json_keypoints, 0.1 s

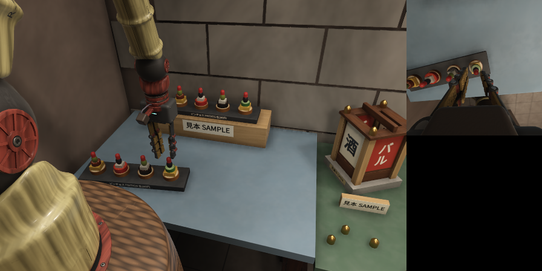R 538 112 125, 1 0 -100, 1 -100 0, 33. Base. Camera -76 -282 685, 75 32 -58, 36 -93 -5
{"arm": {"points": [536.6, 111.3, 245.0, 537.5, 138.2, 125.1, 537.9, 85.1, 124.9]}, "base": [0.0, 0.0, 0.000]}

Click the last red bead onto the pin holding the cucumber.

{"arm": {"points": [536.7, 105.2, 238.8, 537.6, 132.1, 118.9, 538.0, 79.1, 118.7]}, "base": [0.2, 0.0, 0.000]}
